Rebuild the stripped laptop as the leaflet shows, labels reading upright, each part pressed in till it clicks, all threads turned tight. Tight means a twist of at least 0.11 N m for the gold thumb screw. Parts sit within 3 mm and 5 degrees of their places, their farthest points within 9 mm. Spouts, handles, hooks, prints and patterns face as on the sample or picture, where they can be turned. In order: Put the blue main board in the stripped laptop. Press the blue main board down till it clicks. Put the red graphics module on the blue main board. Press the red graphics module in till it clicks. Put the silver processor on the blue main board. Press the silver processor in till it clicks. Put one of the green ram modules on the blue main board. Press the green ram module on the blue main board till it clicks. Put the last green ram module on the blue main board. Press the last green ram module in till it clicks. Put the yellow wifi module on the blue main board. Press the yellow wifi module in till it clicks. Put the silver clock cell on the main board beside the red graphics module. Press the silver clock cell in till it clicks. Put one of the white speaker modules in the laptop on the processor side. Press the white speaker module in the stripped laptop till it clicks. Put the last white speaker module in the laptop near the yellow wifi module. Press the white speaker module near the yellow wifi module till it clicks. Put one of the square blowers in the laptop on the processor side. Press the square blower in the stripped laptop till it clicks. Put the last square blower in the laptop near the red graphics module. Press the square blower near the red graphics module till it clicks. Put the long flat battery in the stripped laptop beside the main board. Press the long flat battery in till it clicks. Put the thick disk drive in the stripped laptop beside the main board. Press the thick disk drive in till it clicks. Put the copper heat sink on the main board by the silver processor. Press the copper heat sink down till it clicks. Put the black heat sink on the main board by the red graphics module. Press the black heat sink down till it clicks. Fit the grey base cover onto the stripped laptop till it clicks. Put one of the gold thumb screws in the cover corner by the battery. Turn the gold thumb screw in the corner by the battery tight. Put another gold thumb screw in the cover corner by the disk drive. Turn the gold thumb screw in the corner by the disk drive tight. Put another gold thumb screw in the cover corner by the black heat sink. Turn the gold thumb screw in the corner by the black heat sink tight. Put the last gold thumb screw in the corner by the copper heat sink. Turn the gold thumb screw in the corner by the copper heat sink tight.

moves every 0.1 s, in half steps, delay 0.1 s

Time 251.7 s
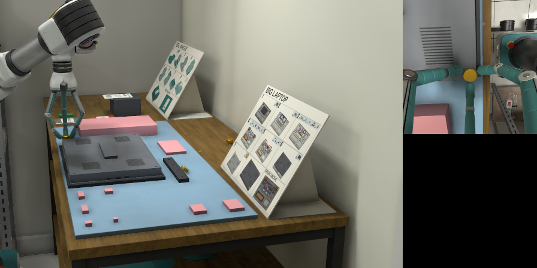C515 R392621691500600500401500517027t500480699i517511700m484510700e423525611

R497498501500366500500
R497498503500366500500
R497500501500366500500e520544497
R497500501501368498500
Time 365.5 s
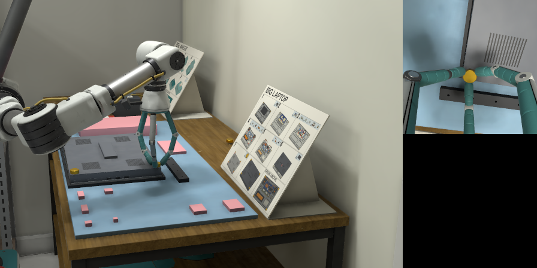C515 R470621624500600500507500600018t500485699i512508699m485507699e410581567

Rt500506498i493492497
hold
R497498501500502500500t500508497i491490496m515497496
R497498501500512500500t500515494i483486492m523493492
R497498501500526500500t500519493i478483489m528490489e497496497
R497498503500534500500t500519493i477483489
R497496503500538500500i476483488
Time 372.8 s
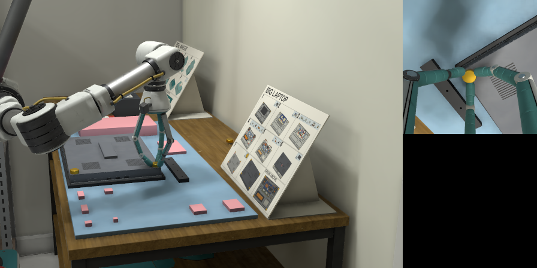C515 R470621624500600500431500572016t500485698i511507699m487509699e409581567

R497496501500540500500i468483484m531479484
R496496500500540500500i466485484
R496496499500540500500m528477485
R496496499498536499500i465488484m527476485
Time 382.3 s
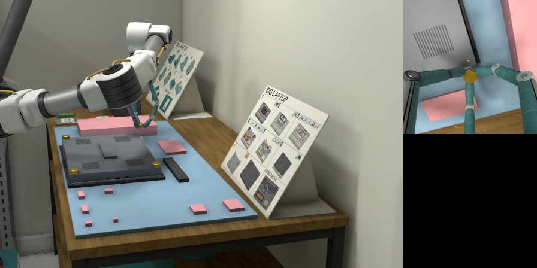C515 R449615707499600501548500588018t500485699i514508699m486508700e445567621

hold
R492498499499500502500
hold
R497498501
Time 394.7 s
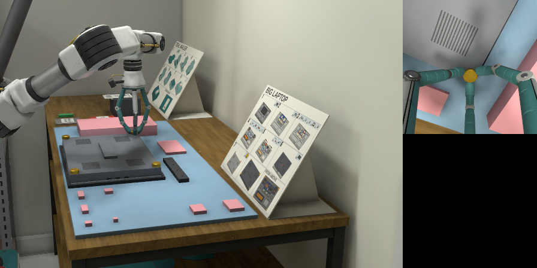C515 R445621706500600500483500599018t500485699i514508699m487507699e432541618

hold
hold
R496496500500498500500t500504499i495497499m505497499
R496496500500494500500t500499500i500499500m501500500
R497494501500480500500i501500500m499500500
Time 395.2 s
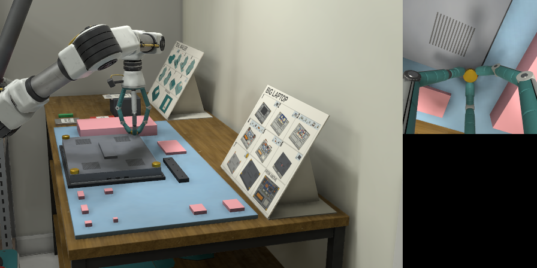C515 R445621706500600500485500599019t500485699i514509699m487508699e432541618

R497494501498460499500t500498500i502501500m499501500
R497494501498426499500t500498500i502501500m499501500
R497496501500396500500t500497500i502501500m499501499e518530498
R497498501500376500500i501500500
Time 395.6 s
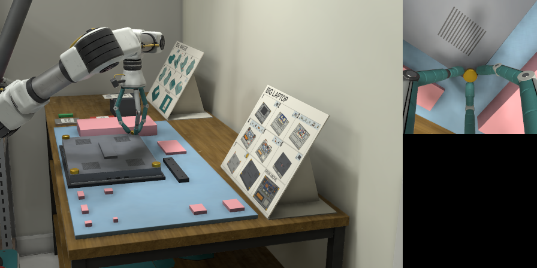C515 R445621706500600500447500585024t500482699i517510699m485509700e434544618

R497498501500370500500
R497498501500368500500t500499500m498501500e520536499
R499498502500366500500
R499498502501366498500
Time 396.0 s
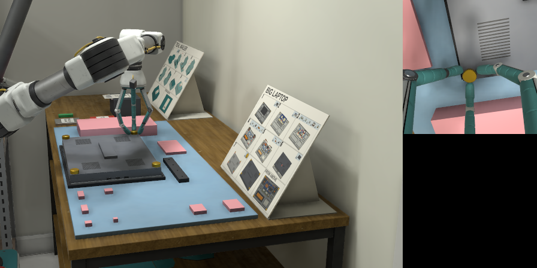C515 R445621706500600500404500529027t500480699i517510699m483510699e437549618

R497498501500366500500e517532496
R497498501500368500500i501501500
R497496501500368500500
R497498501500368500500
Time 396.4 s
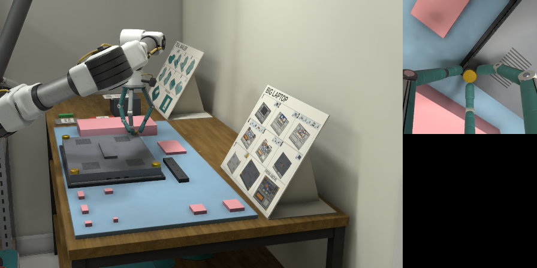C515 R445621706500600500414500449028t500480699i518510699m483510699e439554618

R497498501500366500500e514530503
R497498503500366500500
R497496501501366498500
R497498501501368498500e512530503
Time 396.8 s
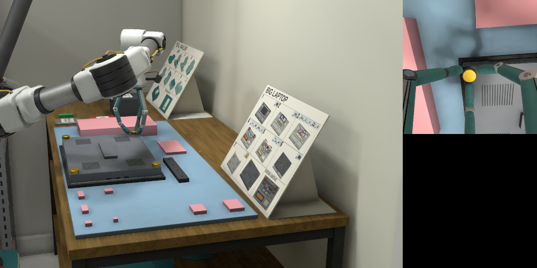C515 R445621706499600500481500402028t500480699i518511700m483510699e442559618

R497498501500368500500
R497498501500368500500e509524504
R497498501500366500500
R497498501500366500500
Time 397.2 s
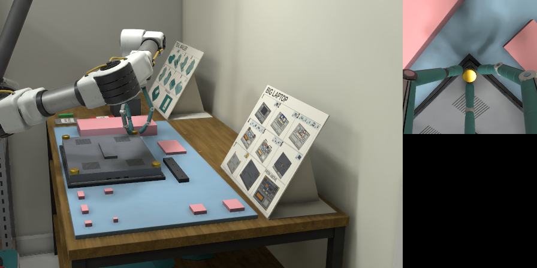C515 R445621706499600500559500420028t500480699i518511700m483510699e444564619

R497498501500368500500e509528504
R497498501500368500500
R497496501500368500500e506518502
R497498501500366500500e500502496
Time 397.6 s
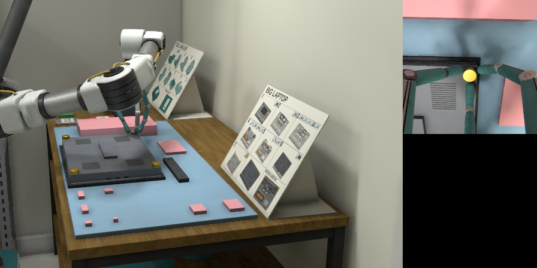C515 R445621706500600500599500490028t500480699i518511700m483510699e446568620

R499498504500366500500e499498497
R497498501500366500500
R496502500500370500500t500502500i498498500m502499500e506520502
R497502501500384500500t500505500i496497500m503498500
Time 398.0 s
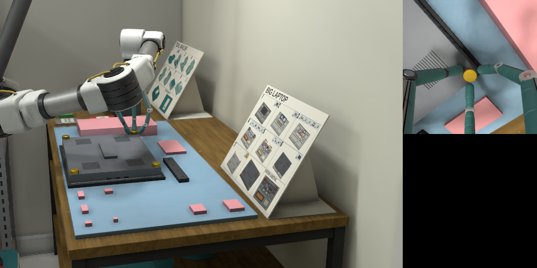C515 R445621706500600500574500567028t500480699i518511700m483510699e446569620

R497500501501404498500m503498500
R497498501500440500500t500505500i495498500m503498500
R497498501498472499500t500499500i495498500m503498500
Rt500501499i499499499m501500500
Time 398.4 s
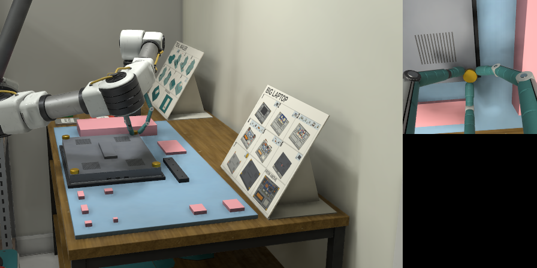C515 R445621706500600500530500596020t500484700i514509700m485508699e447572621

Rt500505498i494495497m506497498
R497498501500500500500t500509498i490493496m510495497
Rt500508498
hold
R497498501500504500500i491494497m508496497
R497498501500530500500t500511496i485491494m514493494
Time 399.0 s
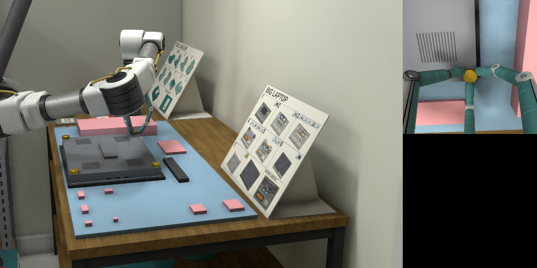C515 R445621706500600499528500596018t500485699i513508699m486507699e447572621

R497498501500562500500t500514495i482489492m518491492e497494492
R499498502500598500500m517491493
R497496501500620500500i481490492e492480488
R497498501500634500500m516490494
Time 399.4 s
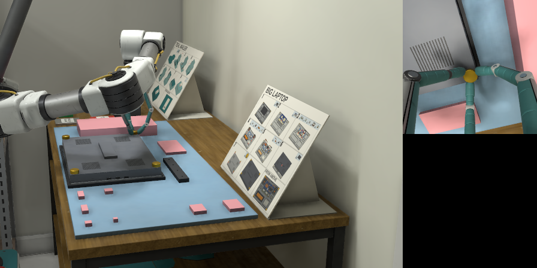C515 R445621706500600499565501576017t500486699i514507699m488508699e446569621

R497498501501640498500
R499498502498640499500e492480493
R499496502500640500500i480491492
R499496502500640500500t500514495i479491492m517490493
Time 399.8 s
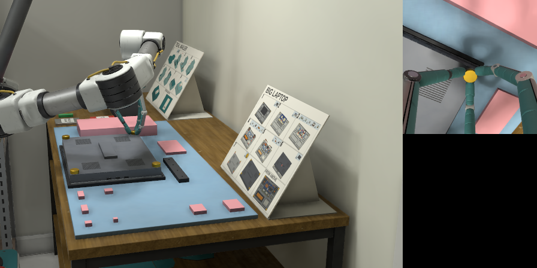C515 R445621706500600500599500511017t500486699i513508699m487507699e445566620

R499498502501642498500t500517494i477489491m520488491e490480492
R499498502500642500500t500519493i475488489m523487490
R498496499500642500500t500520493i474487489m524487489e488474493
R500498500500640500500
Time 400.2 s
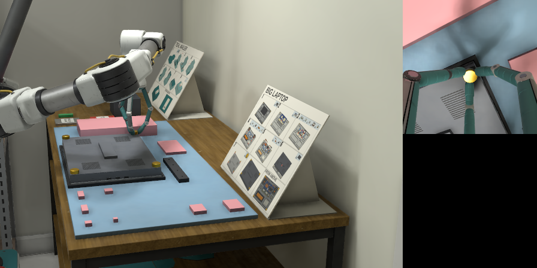C515 R445621707499600500563501422017t500486699i512508699m487507699e443561619

R498496499498640499500
R498496499498640499500e489476496
R498496499500640500500
R498496499500640500500e484472492
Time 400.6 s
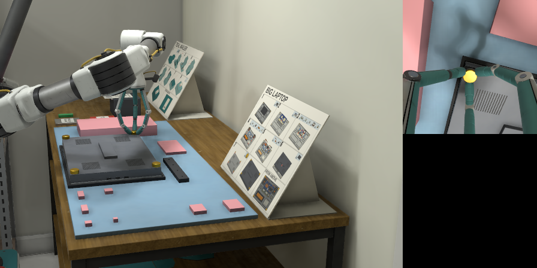C515 R445621707499600500492500400017t500486699i512508699m487507699e441557618

R498498499500642500500
R498496499498642499500
R498496499498640499500e486472499
R496496500500640500500
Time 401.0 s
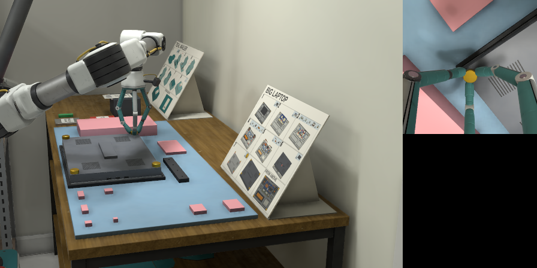C515 R445621707500600501418500443016t500486699i512508699m487507699e438552617

R496496500500640500500m526487489e479464498
R496496500500640500500
R497496501498638499500e493486502
R497496501500626500500
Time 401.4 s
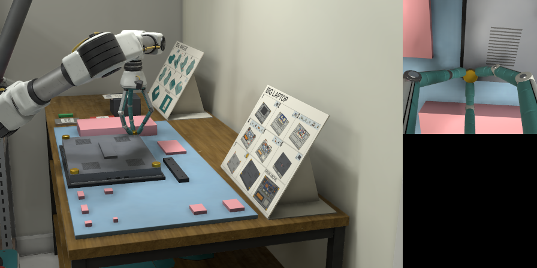C515 R445621706500600501404500527016t500487699i512509699m487507699e434545617

R497498501500608500500t500515495i478489491m521488491
R497496501500584500500t500512496i482492493m517490493
R497496503500564500500
R497498501500552500500i481491493
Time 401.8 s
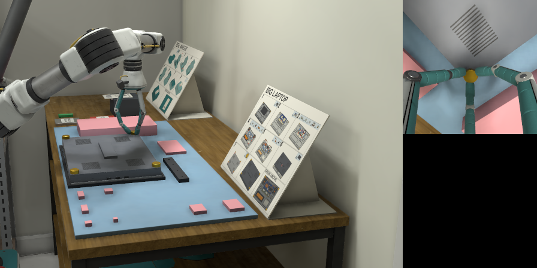C515 R445621706500600500444500583017t500487699i513508699m487508699e433543618

R497496501500548500500
R497496503500548500500
R497498503500544500500
R497498503500530500500i480492493
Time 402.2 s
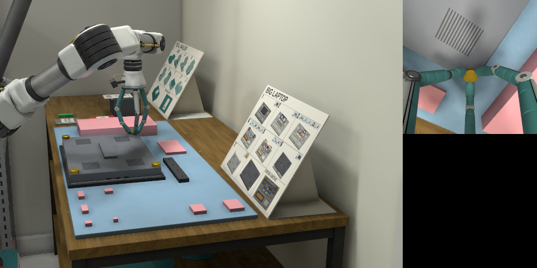C515 R445621706500600500473500596017t500486699i513508699m487508699e432541618

Rt500514495i479492492m519490492
Rt500516494i476490491m521489491
Rt500518493i474489489m524487489
Rt500519493i473488489m525487489
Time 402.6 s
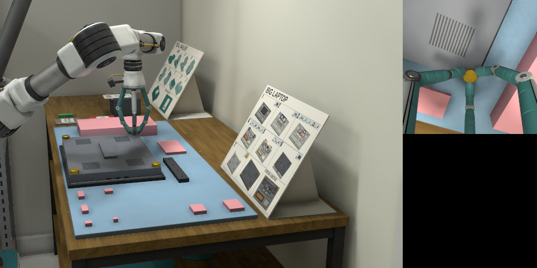C515 R445621706500600500486500599017t500486699i513508699m487507699e432540619

R497496501t500514495i479491492m519490492
Rt500505499i493497498m507497498
R497496503499494497500t500499500i501500500m499500500
R497494503499480497500t500498500i501500500m499501500
R497494501500462500500t500498500i501501500m498501500
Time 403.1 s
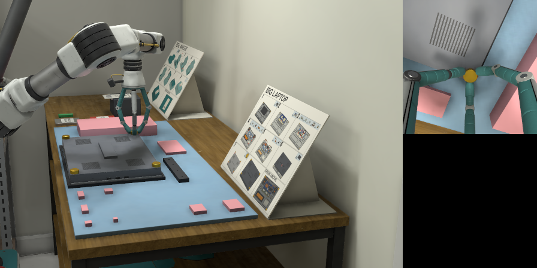C515 R445621706500600500484500599020t500485699i514509700m486508699e432540619

R497494501500434500500t500498500i502501500e511520494
R498496499500412500500i502501500m498501500
R497498501500398500500i502501500
R497498501500392500500t500498500e517530494
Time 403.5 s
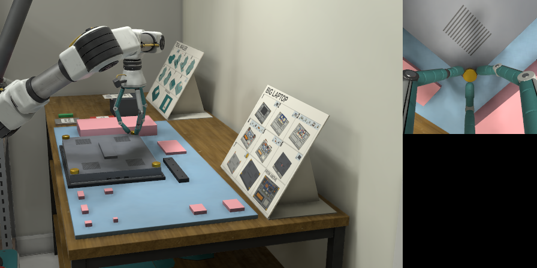C515 R445621706500600500444500583025t500482699i516510700m484509699e433542618

R497498501500392500500i501500500m499501500
R497498501500392500500t500498500
R497500501500392500500
R499502502500392500500t500502500i497498500m502499500
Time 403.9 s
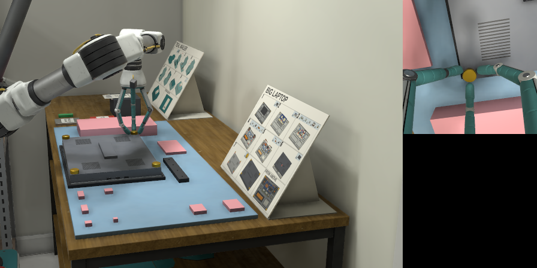C515 R445621706500600500405500530028t500480699i517510700m483510699e436547618

R499500502501400498500t500504500i496497500m504498500e514528497
R497500501501412498500i496497500m504498500
R497498501500442500500t500504500i495497500m504498500
R497498501500472500500t500504500i500499499m504498500
